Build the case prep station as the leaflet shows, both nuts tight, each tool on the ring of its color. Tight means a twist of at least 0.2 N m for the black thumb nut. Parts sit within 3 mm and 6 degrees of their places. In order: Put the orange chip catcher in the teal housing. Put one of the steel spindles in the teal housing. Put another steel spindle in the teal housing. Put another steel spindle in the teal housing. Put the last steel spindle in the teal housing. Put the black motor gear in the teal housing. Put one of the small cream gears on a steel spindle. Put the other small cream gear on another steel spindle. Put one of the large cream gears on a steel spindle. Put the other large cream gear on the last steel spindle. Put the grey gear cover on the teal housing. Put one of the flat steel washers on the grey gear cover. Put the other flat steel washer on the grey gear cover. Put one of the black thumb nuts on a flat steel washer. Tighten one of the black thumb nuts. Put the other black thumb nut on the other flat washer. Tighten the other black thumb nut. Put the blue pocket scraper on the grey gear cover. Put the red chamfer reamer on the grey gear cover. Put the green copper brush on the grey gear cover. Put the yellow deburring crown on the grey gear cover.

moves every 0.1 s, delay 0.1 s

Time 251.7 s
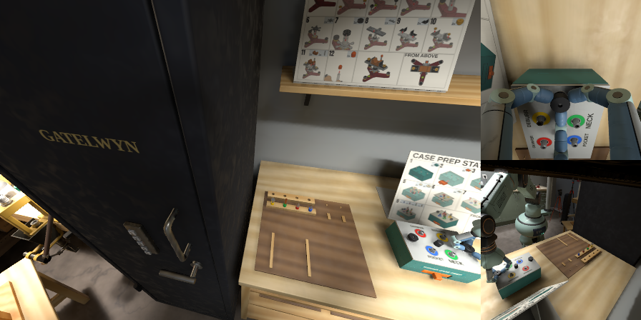C540 R686657321500600500432500427024t500479632i518510632m483510633e618563275

Rt500499500m498501500
hold
R500500500500496500500
R500500500500477500500
R500500500500457500500
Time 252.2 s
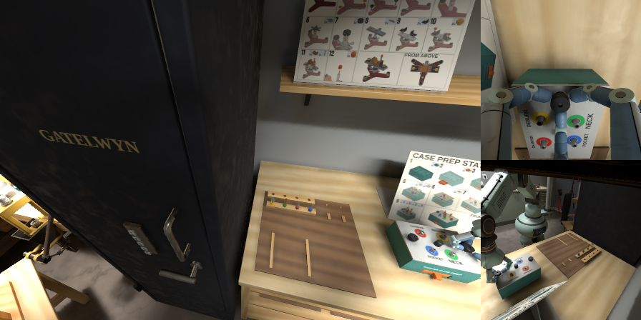C540 R686657321500600500433500426029t500477632i519511632m481511633e618563275

R500500500500448500500
R500500500500446500500
R500500500500445500500
R500499500500446500500
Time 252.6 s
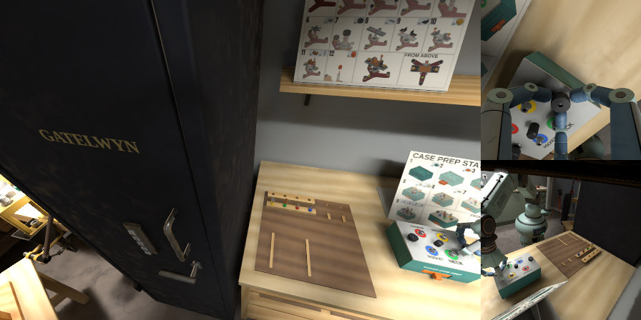C540 R686657321500600500499500400029t500477632i519511632m481511633e618563275

R500499500500445500500
R500500500500445500500
R500500500500446500500
R500500500500446500500
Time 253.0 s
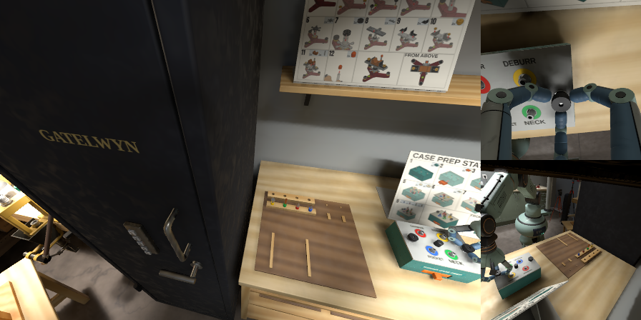C540 R686657321500600500572500431029t500477632i519511632m481511633e618563275

R500499500500445501500
R500499500500445501500
R500500500500445500500
R500500500500446500500
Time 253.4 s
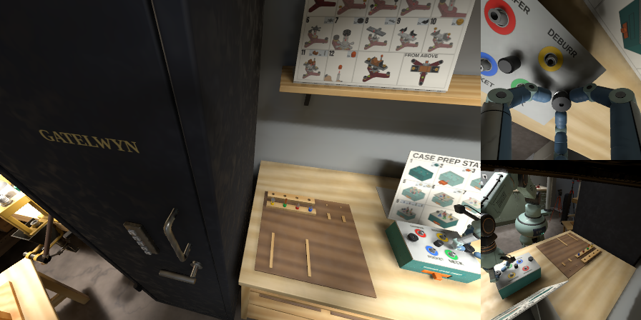C540 R685656321500600500599500516029t500477632i519511632m481511633e618563275

R500500500500445500500
R500500500500445500500
R500500500500445500500
R500499500500446500500
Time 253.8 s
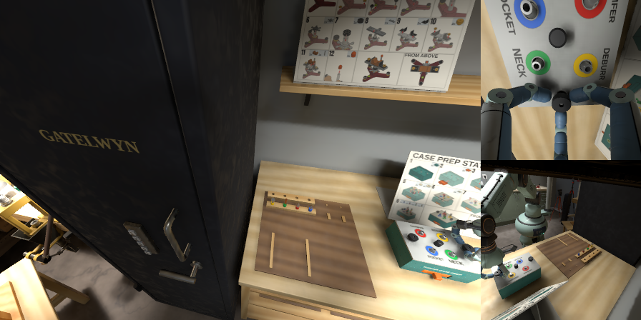C540 R685657321500600500564500577029t500477632i519511632m481511633e618563275

R500499500500446500500
R500500500500445500500
R500500500499445500500
R500500500499446500500
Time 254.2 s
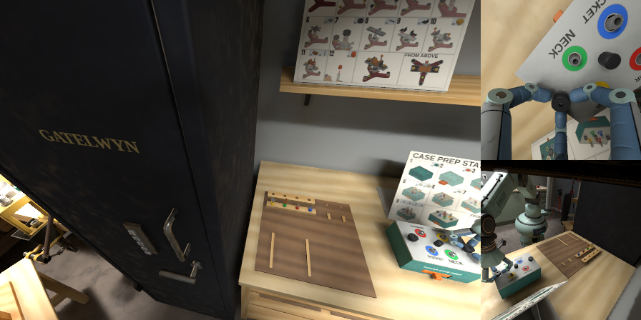C540 R686656321500600500477500597029t500477632i519511632m481511633e618563275

R500500500500446500500
R500500500500449500500
R500500500500467500500
hold
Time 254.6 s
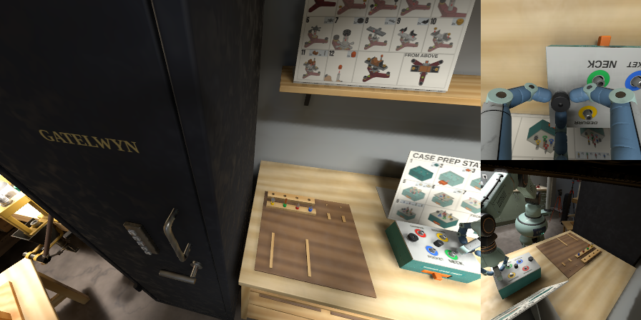C540 R686656321500600500417500555029t500477632i519511632m481511633e618563275

hold
hold
Rt500505501i496498501m505497500
hold
Rt500505500i496498500
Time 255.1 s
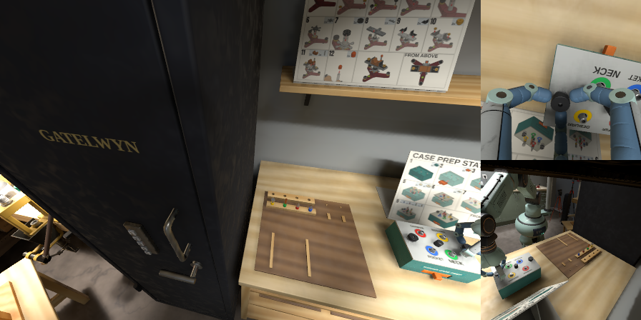C540 R685656321500600500415500552028t500478632i519511632m481511633e618563275

Rt500499499i495497499m500500499
R500500500t500502497i496498497m505497496
Rt500508494i489494492m513493491
Rt500511494i487493490m516491489
Rm514492490
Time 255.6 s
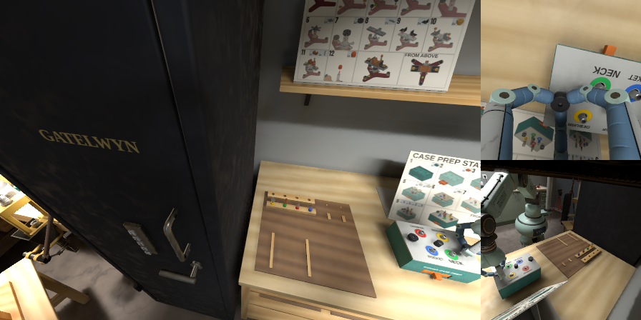C540 R685656321500600500415500552020t500481632i515509632m484509632e618563275

R500499500500512500500i487493491
R500499500500534500500
R500499500500549500500
R500499500500554500500i486492490m514491490
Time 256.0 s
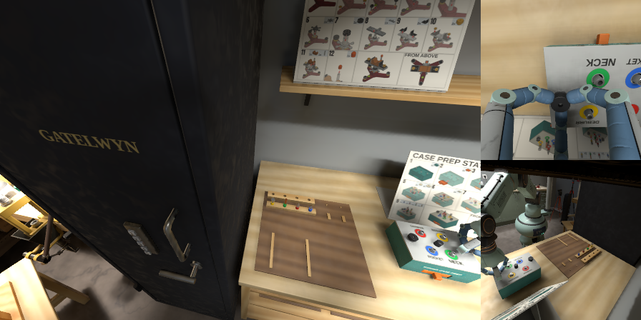C540 R685656321500600500436500577020t500481632i516508632m484510632e618563275

R500499500500555499500t500511493i484491488m516490488
R500499500500554499500t500513492i482491486m518489486
R500499500501554500500m518488486
R500499500501555500500i481491486
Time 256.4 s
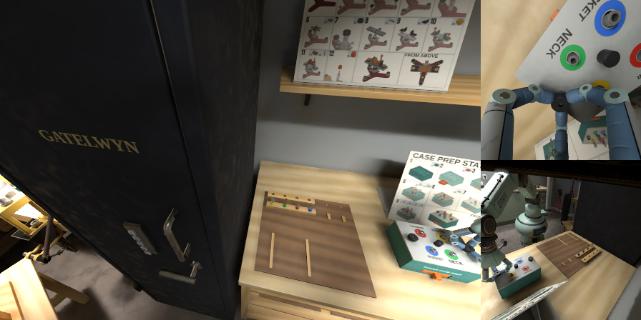C540 R685657321500600499512501599019t500482632i516508632m485510632e618563275

R500499500500555500500
R500499500500554500500
R500499499501555499500
R500499499501555499500
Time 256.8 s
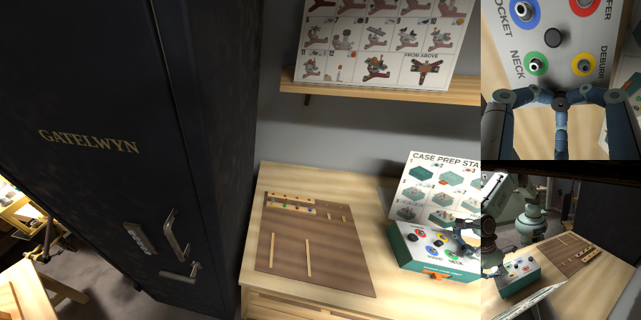C540 R685657321500600500586500550019t500482632i516508632m485510632e618563275

R500499499500555500500
R500499500500555500500i481492485m517487485
R500499500500555499500
R500499499500554499500
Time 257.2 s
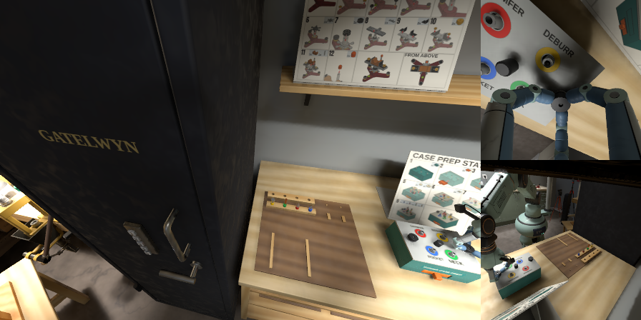C540 R686657321500600500596500471019t500482632i516507632m486510632e618564275

R500499499500554499500
R500499499500555499500t500511493i482493487m515487487
R499499500500555499500t500513492i480493485m516486485
R500499500500555500500t500509495i484496490m511488490
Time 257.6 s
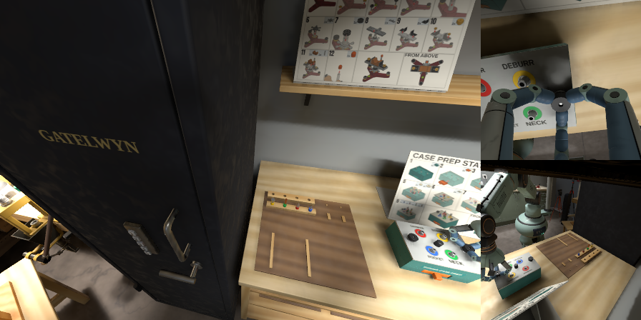C540 R686657321500600500553500415019t500482632i516507632m486510632e618563275

R500498500500555500500t500510494i482496488m512487489
R499498500500555499500t500511493i480496487m513485487
R499499500500556499500t500513492i478497485m514484485
R499498500500555500500m514483485
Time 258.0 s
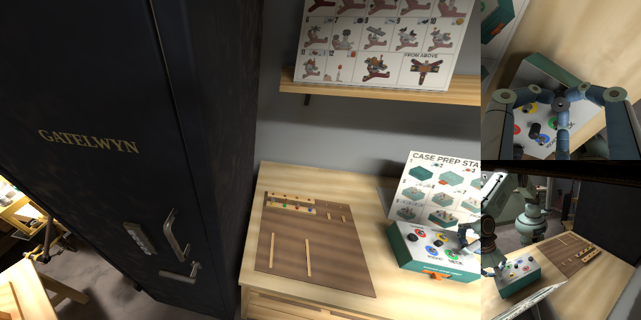C540 R685657321500600500475500403019t500482632i517504632m487512632e618563275

R500498500499544500500i477498485m513482486
R500498499499522500500i476499485m512481486
R499498500500507499500
Ri476501485m510478485
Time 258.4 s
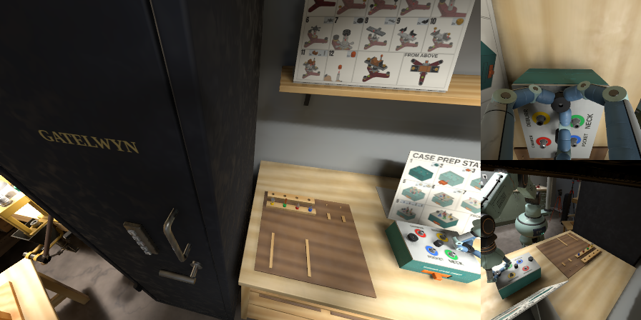C540 R685657321500600500433500426019t500482632i518503632m489514632e618563275

hold
Ri476502485m510477485
Rt500506496i487500493m506488493
Rt500501500i500499500m501500500
Rt500498500i502501500m498501500
Rt500496500i503503500m496502500
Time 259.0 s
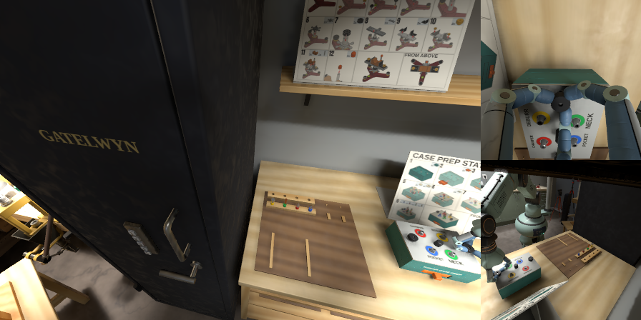C540 R685657321500600500432501426022t500481632i520502632m490515632e618563275

hold
hold
Ri501503500m496500500
Ri499504500m495498500
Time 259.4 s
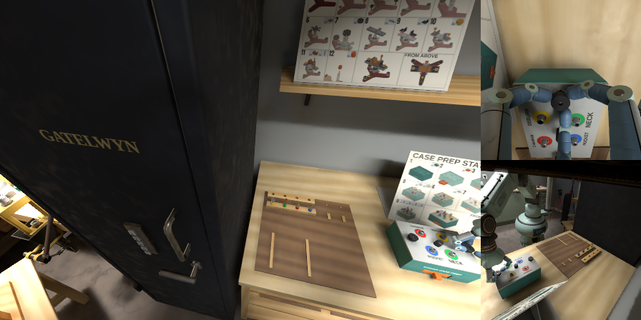C540 R685656321500600500432500427028t500477632i522505632m486516632e618563275

R500500500500489500500i499505500m495497500
R500500500500470501500m497497501
R500500500500456501500
R501500500500452500500i499501501
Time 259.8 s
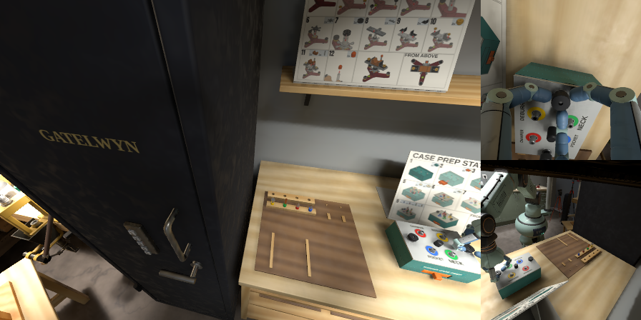C540 R685656321500600500455500410030t500477632i521510632m481513632e618563275

R500500500500451500500
R500500500500452500500m500499500
R500500500500463500500
R500500500500482500500
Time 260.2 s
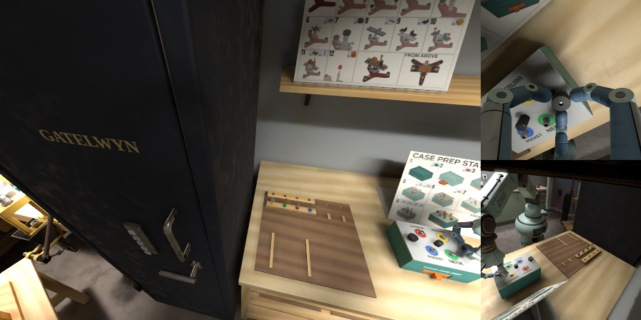C540 R686656321500600500529500404029t500477632i520511633m480512633e618563275

R500500500500495500500
hold
hold
Rt500505501i495498500m504497500
hold
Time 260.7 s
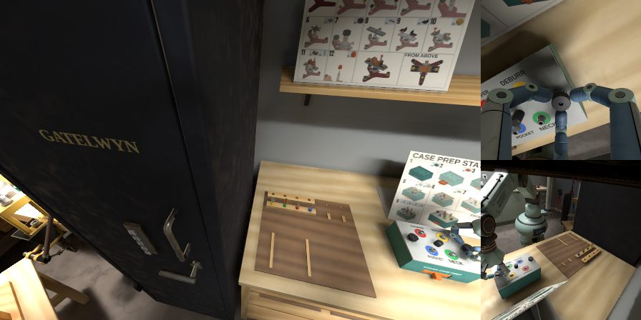C540 R686656321500600500534500406028t500478632i519511633m481511633e618563275

Ri495497500m504497500
Rt500499499i499499499m501500499
Rt500504496i492495494m508496495
Rt500510493i485491488m515492489
Rt500514491i480489484m519489485
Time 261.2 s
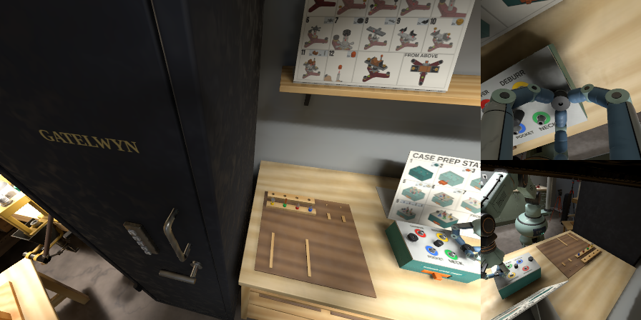C540 R686656321500600500533500406021t500481632i516509633m484509632e618563275

hold
R500499500500511500500
R500499500500530500500
R500499500500544500500m517489486
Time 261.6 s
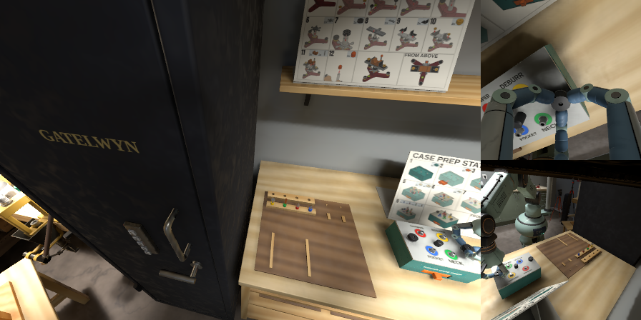C540 R685656321500600500522500402020t500482632i517508632m486511632e618563275

R501499500500549499500i479492485m515486487
R501499500500549499500
R500499500500549500500i477497486m512482487
R500499500500539500500i477500486m511479487
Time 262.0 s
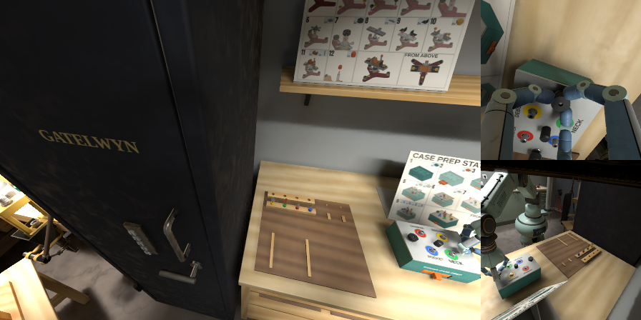C540 R686656321500600500453500412021t500482632i518501632m490516631e618563275

R499499500500519500500i477503486m509477486
Ri477506486m508474486
Rm507473486
R499499500500501500500i476508486m506472485
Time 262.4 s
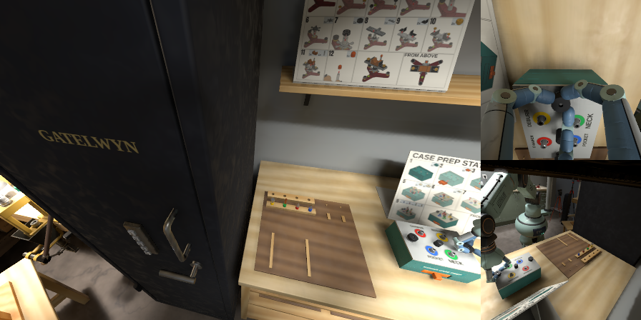C540 R686656321500600500432500426021t500482632i518499632m491518631e618563275

hold
Ri476510486m506471484
R498499500t500507496i487503493m504484493
Rt500499500i500499500m501500500
Rt500498500i502501500m498501500
Rt500496500i504503500m496502500
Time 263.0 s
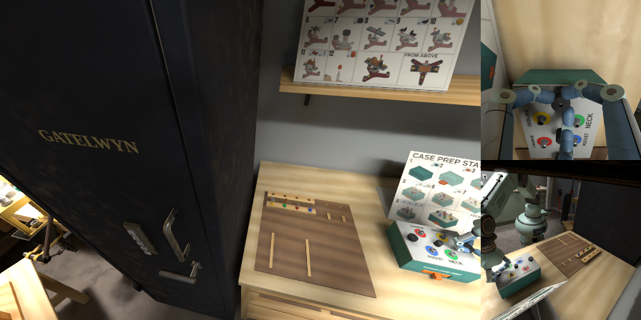C540 R686656321500600500432500427023t500480632i519498632m491518631e618563275

Rt500493501i507508500m491502501
Rt500493501i505513500m490498501
Rt500497500i502512500m492496501
Ri499507501m495495501
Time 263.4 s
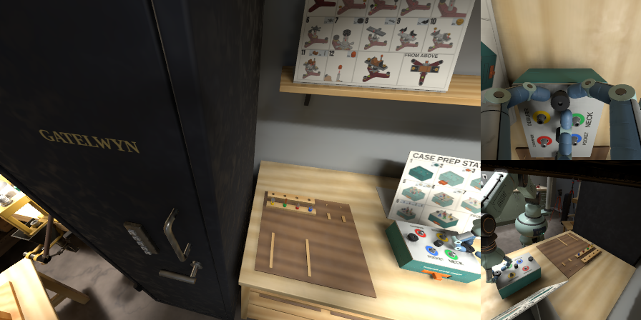C540 R685656321500600500432500427034t500474633i524507632m483518632e618563275

Ri498503501
Rt500501500m498498500
Rm499498500
Ri499500500m499499500
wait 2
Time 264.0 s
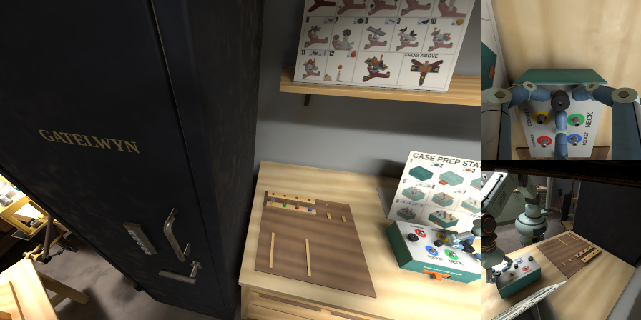C540 R685656321500600500432500427034t500475632i522512633m479513633e618563275

R500492500t500501500i498499499m502499499
R499484501t500506497i491495495m508495495
R490481504t500502499i497498498m503498498
R480484509t500507497i491495495m509495495
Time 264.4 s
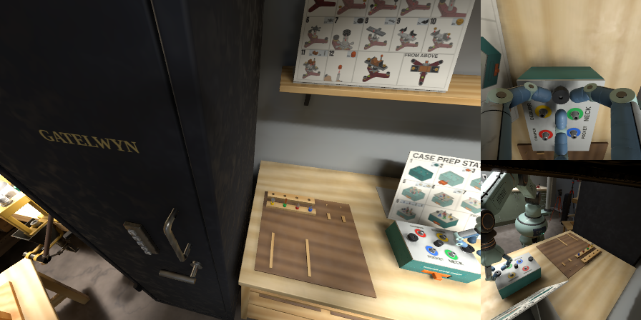C540 R685652321500600500432500427025t500478631i518510630m482510630e617561275

R473489512500497500500t500500501i499500501m500500501
R469494514500492500500t500505498i493496497m507496497
R463498516500484500500t500499501i501501502m499500502
R458500519500477501500t500498502i504503503m496502503
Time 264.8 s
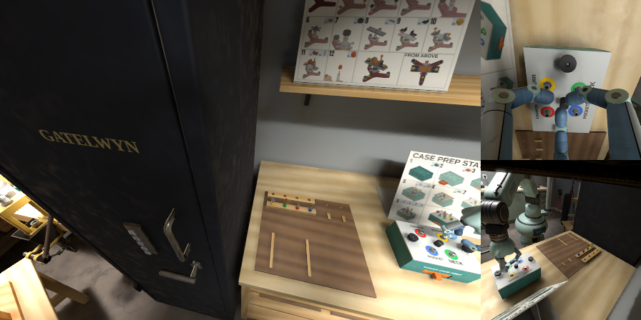C540 R673648326501600500438501421016t500481630i513507629m487508629e610553276

R454501521500475501500t500497503m494503504
R451502522500476500500
R450503522500478500500i502501501
R450504522500479501500
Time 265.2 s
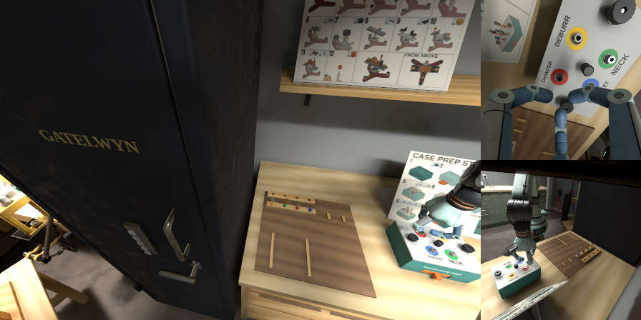C540 R649649336501600500474500404025t500479633i518511632m482510632e597545280

R451504521500480501500
R452504521500481500500
R451504522500481500500
R451504522500481501500
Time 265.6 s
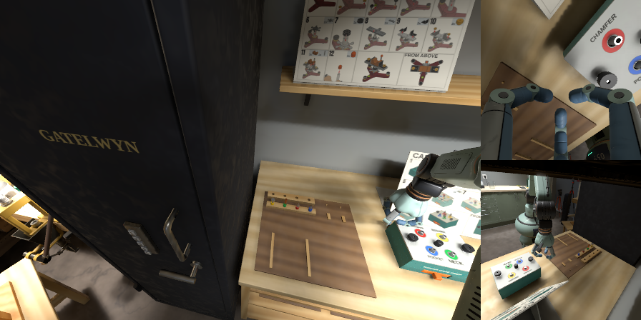C540 R631650344501600500500500400026t500479633i518511632m482510632e589542283

R451504522500481501500
R451504522500480501500
R451505522500479501500
R452505521500479500500
